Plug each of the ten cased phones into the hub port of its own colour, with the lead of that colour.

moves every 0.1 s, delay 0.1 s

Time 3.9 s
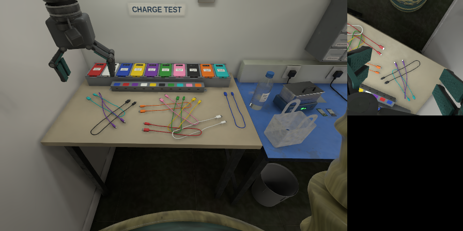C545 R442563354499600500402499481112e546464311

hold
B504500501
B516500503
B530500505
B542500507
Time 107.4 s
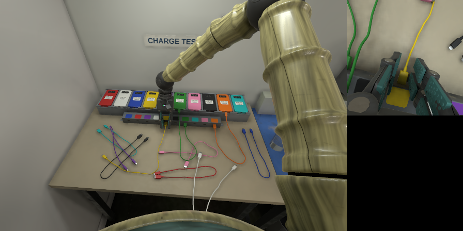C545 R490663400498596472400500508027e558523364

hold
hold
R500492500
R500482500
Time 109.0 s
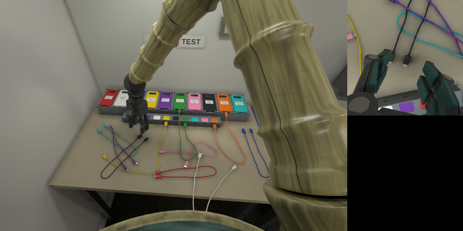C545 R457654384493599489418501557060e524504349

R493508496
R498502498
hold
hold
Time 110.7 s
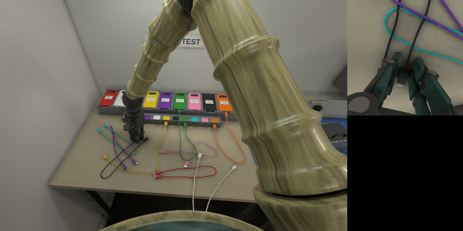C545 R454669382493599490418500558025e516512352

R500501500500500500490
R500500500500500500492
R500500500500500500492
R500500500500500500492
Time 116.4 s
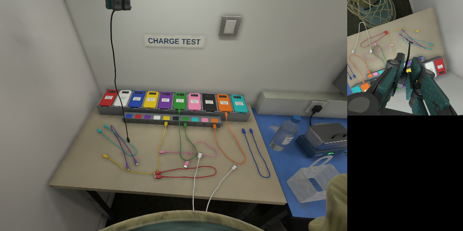C545 R465524378491599488423500563014e555459301

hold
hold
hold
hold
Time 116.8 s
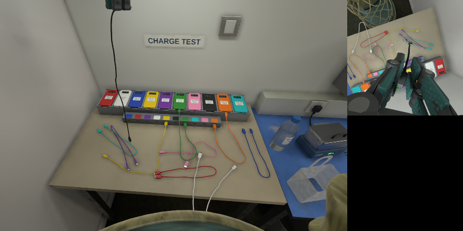C545 R465524378491599488423500563014e555459301

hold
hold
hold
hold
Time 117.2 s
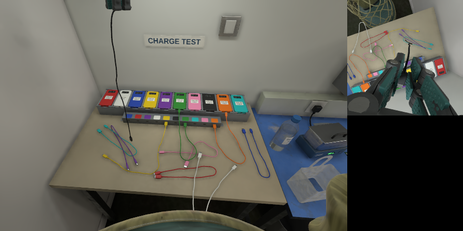C545 R465524378491599488423500563014e555459301

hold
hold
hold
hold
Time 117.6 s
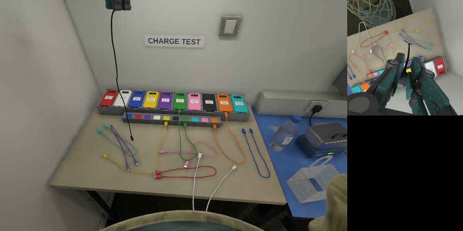C545 R465524378491599488423500563014e555459301

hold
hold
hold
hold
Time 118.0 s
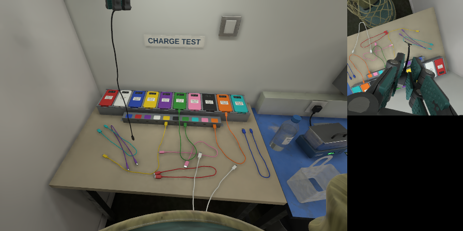C545 R465524378491599488423500563014e555459301

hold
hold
R496500497500501500500
R492500493500502500500
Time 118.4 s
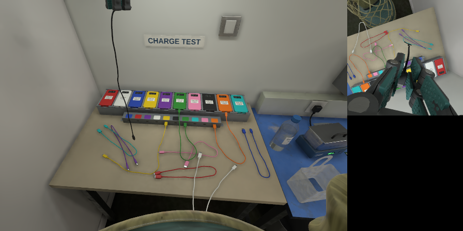C545 R465524378491599488423500563014e555459301

R488499488
R484499484
R482499482
R480500481
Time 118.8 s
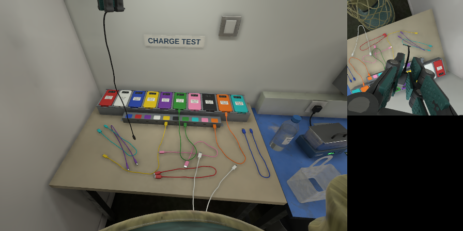C545 R459524373491599488424500565014e551457297

R478500478e491497492
R476502476
R475509476
R474518477
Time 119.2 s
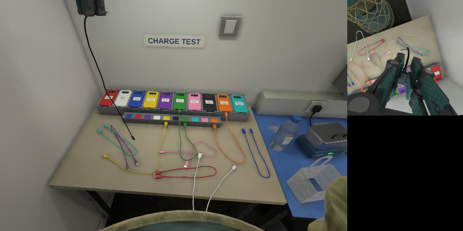C545 R449525363491599489424500565014e545456293

R474532480
R476543483e484502502
R480550486501500500500e483504506
R485551490
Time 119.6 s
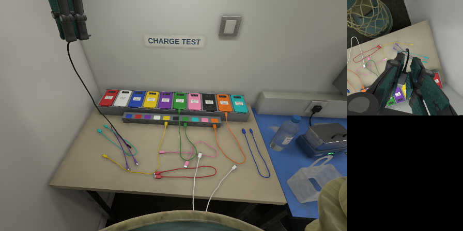C545 R440538356491599488424501565014e539456293

R494550495501500500500
R505548503
R518544511501500500500e502506515
R528540518501500499500e508507517
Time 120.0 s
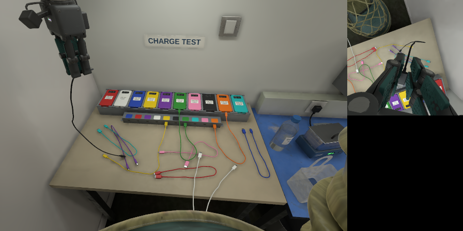C545 R437560354492599490424500565014e534459296

R533536520501500499500e511506516
R535534521501500499500e512506515
R536533521502500499500e512506515
R536532521502500498500e512506515
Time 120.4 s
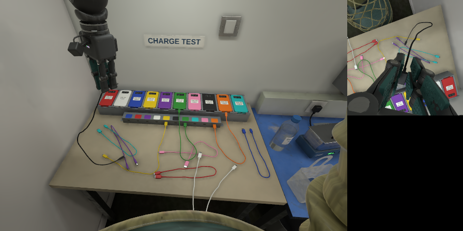C545 R450577362492599491424500565014e538461304

R536532521502499498500
R535533521502497498500
R535533520502495499500
R535534520501492499500
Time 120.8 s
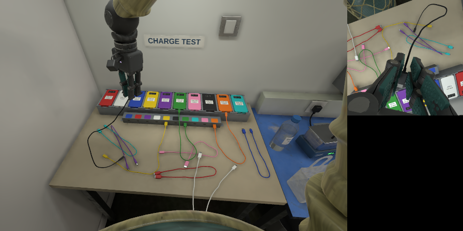C545 R468593372495600493422500562014e545466314

R534536520501488499500e516516526
R532538519502484499500e516519528
R528540517502482499500e514520528
R524541515502481499500e511523529
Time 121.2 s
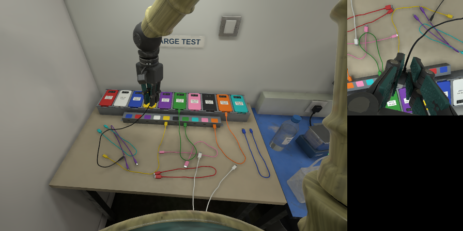C545 R480607380496600494413500549014e550472323

R521543515502480499500e508525529
R519545514502480499500e505526528
R518545513502483499500e503526527
R517545513502487500500
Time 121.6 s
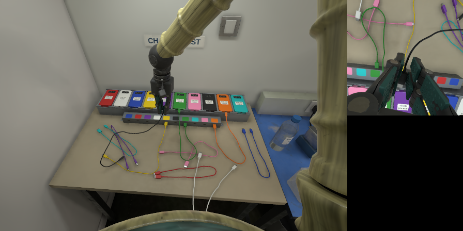C545 R490627387499600496402500521014e555483336

R517547512501493500500
R516549510501497500500
R511548507502499500500e487526521
R506545505e484525519
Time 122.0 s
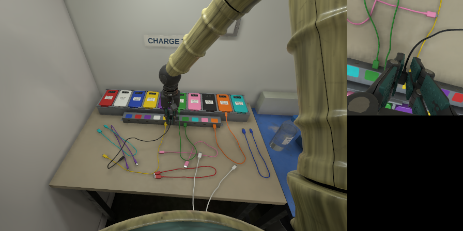C545 R498648392499600497400500508014e554495347

R503535503e485521514
R502524501e489515509
R505511500e497506504
R509503499e504501501
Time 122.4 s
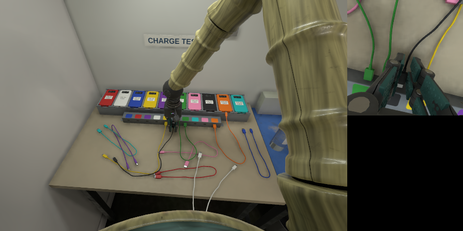C545 R500664394500600498400500508014e549504354

R507499501e506500500
R503499503e503501501
R500500503e501501501
Re500501501
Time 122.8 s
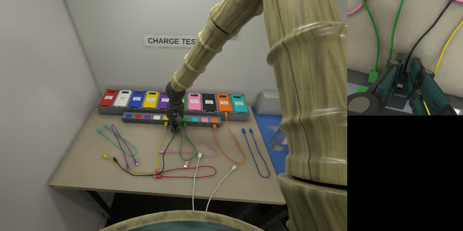C545 R502664395499600498400499508014e551505354

hold
R500499500
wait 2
R499500501
R499501501
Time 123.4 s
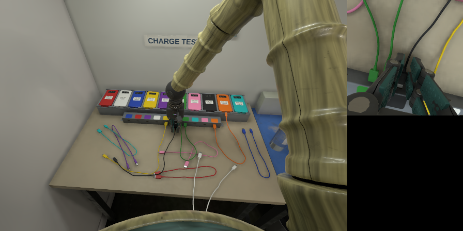C545 R503665395499600498400500508014e551505354

R499501502
R500500503
R500499504
R501499505
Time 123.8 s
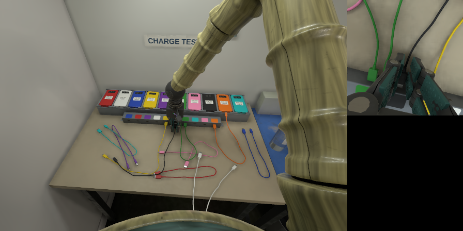C545 R502665396499600498400500508014e551506355

R501499508
R501499510
hold
R501500509
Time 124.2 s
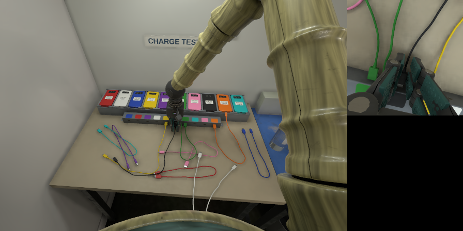C545 R502665397500600496400500508014e552507356

hold
hold
R501500515
R501500520
R501500521
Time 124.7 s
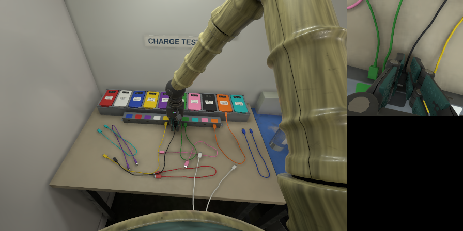C545 R503665397500600496400500508014e553508357

R501500518504500500500
R501501510
R500501503505500500512e491493495
R500500502
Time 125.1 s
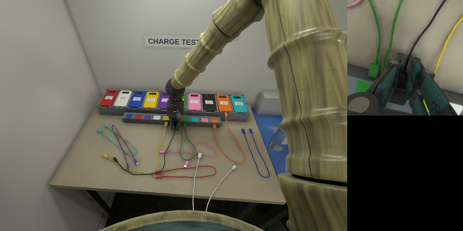C545 R503665398500600496400500507014e554508357

R500500501
hold
hold
hold
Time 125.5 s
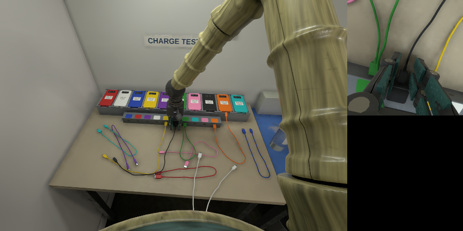C545 R502665398500600498400500508027e552507355

hold
hold
R500491499
R500480500500500500533
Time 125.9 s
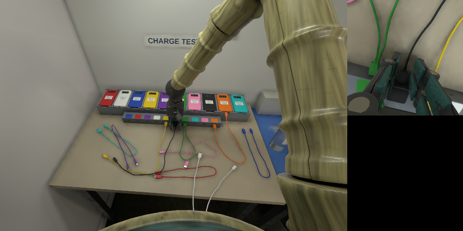C545 R503664398500600499400500508027e552506355

R500466500
R497458499499499500500
R486457499499496500500e512481486
R473464499499492500500e503489491
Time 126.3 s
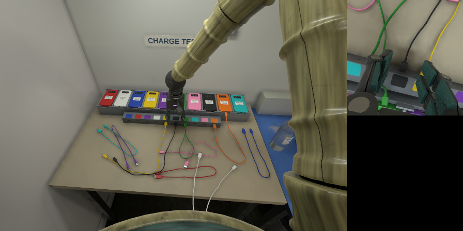C545 R501649398499600498400500506059e557496348

R460480499498490500500e487499499
R450494498498489499500e475509507
R446502497498488499500
R446503497498487500500
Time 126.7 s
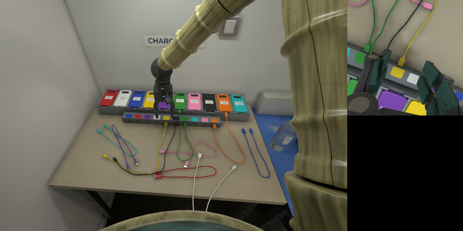C545 R483641397501600496400500491060e548499350

R447503497498486501500
R448503497499485500500e471519510
R447503497499485500500e470520509
R447503497498485500500e468521507
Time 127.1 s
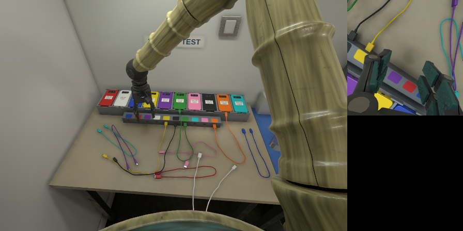C545 R460643396502600494405501469060e534507354

R447503497498485500500e467522506
R447502497499486500500e466522504
R447502497499486500500e465522502
R448503496499486500500e463524501
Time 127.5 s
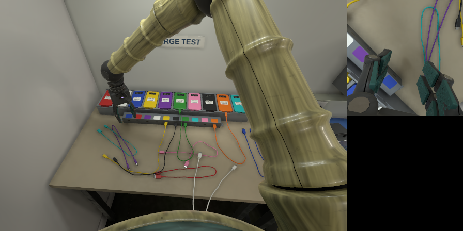C545 R437644395505600492414500449060e519517356

R448507497499488499500e462528500
R450512497499489499500
R455520497499490500500
R462525498500492500500
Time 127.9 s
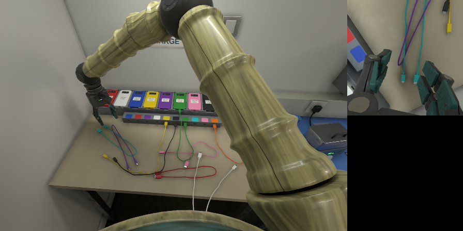C545 R417646394508599491424500435060e506527356

R472522498501495500500
R482516499501497501500
R492508500
R499503500
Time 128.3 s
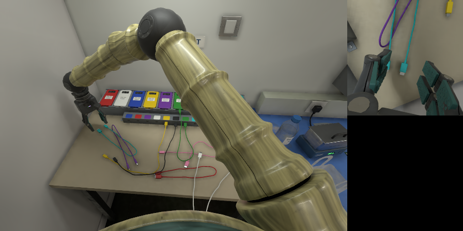C545 R405656393509599491430500429060e494538355

hold
R500500500500500500500
hold
hold
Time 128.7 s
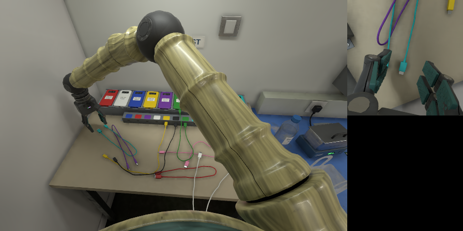C545 R404656394508599491430500429060e493539355

hold
hold
R501499500
hold
hold
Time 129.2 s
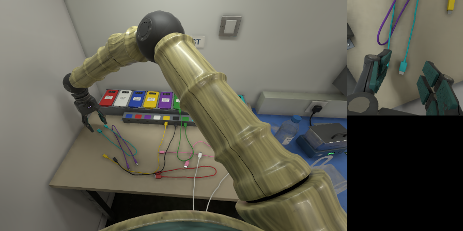C545 R404656394508599491430500429060e493539355

hold
R501509499500499500465e501507503
R502518498e500512504
R502524497500499500500e498513503
R502524498500498500500e497514503
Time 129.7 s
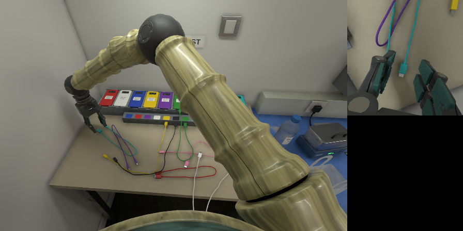C545 R405661393508599491431500428024e493543356

R501519499
R500513499
R500506500
hold
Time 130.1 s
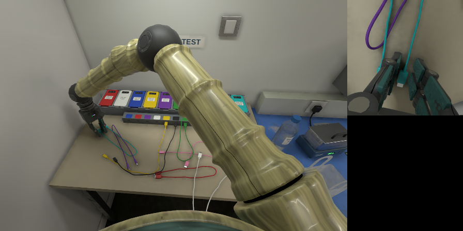C545 R405669393508599491432499427024e492547356

R500501500500500500475
hold
hold
hold
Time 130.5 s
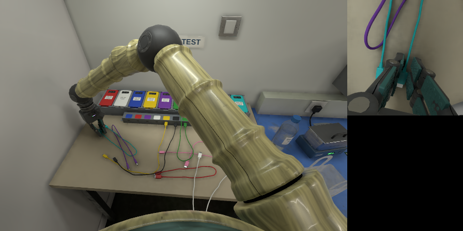C545 R405669393508599491432499427015e492547356

hold
hold
R501492496
R503481491
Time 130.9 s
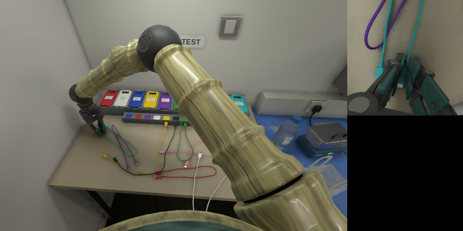C545 R405668392508599491432499427014e493545356

R504470480
R504466468500501500500e509463492
R505465461500504499500
R506466457499507499500
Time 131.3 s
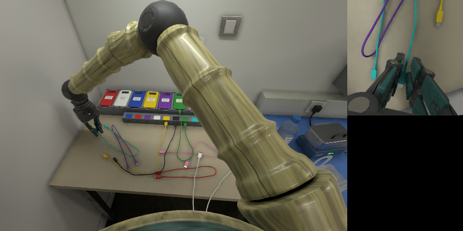C545 R407656382508599492431500428014e495534354

R505466455499510500500
R506465456499513500500e509459482
R509462459499516499500e512460481
R512459464498518499500
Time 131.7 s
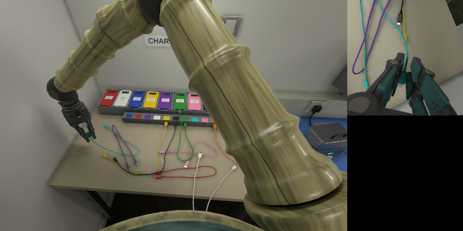C545 R410639361507599491418500443014e500510343

R515456470498519500500
R517452477499520500500
R519449484499521500500e527459478
R521449490499522500500e531462479
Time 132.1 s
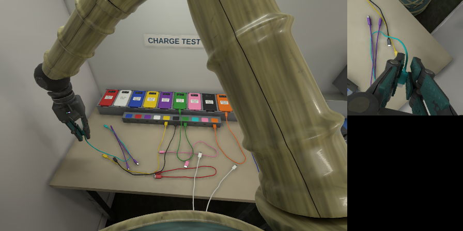C545 R416621351504599489406500465014e506495335

R523449496499523500500e532464478
R524448500498523499500e532467477
R524448503498524499500e532469475
R524449506499524500500e532471474
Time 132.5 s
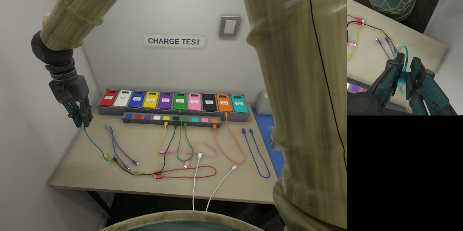C545 R426599349500599487400500499014e520479325

R525449508500523500500e532473473
R525449509499523500500e529476473
R524451511499522500500e527479474
R524451514499522499500e524482475
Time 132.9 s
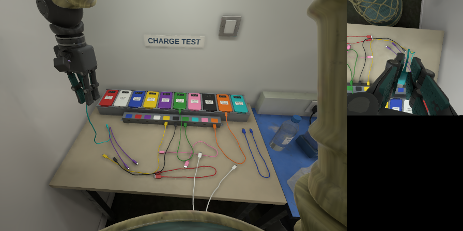C545 R437577353494599487406499533014e533467313

R524452517500521499500e522484476
R524453518500519500500
R524454519500518500500
R524454521500517500500
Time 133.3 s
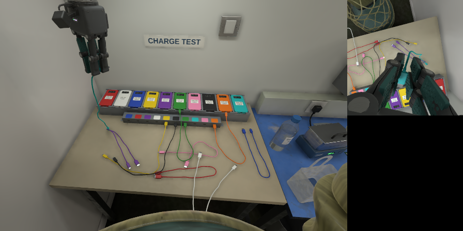C545 R448556360491599488420499560014e544460303

R523456522500516500500e514493486
R523456523500514499500e513496491
R524457523500510499500e511497493
R522460520500506500500
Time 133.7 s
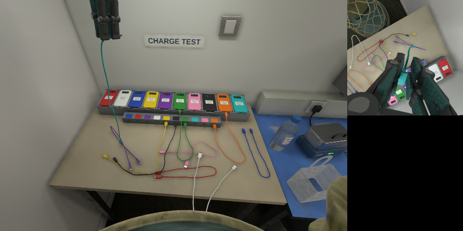C545 R459534371488599491437500578014e552456295

R516469515500503500500
R510478511
R505489506
hold
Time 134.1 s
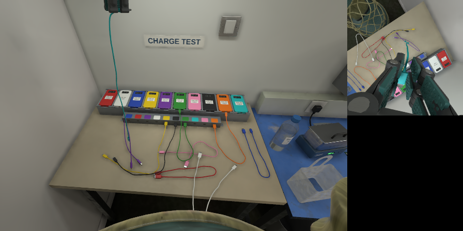C545 R465524376488599491439500579014e554456295

hold
hold
hold
hold
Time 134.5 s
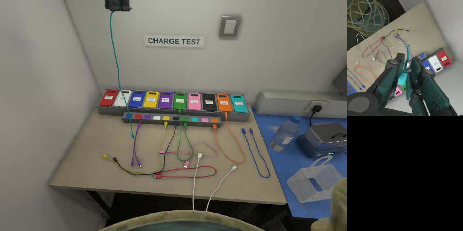C545 R465524376488599491439500579014e554456295

R499501500
hold
R499500500
hold
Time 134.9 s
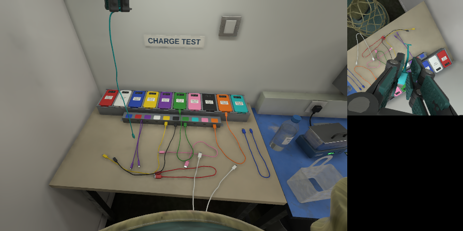C545 R465525376488599491439500579014e554456295

hold
hold
hold
hold
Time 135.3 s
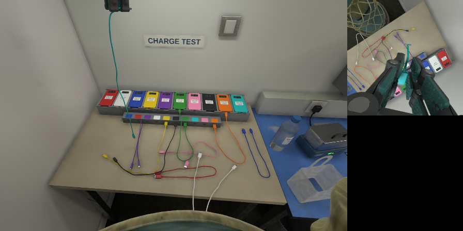C545 R465525376488599491439500579014e554456295

hold
hold
hold
hold
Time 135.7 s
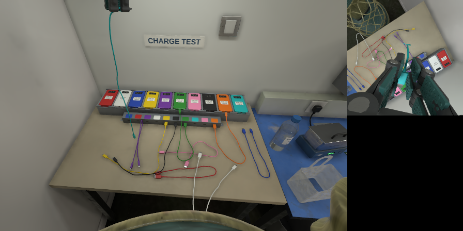C545 R465524376488599491439500579014e554456295

hold
R497500502500510500500
R494500504500517500500
R489499505500512500500
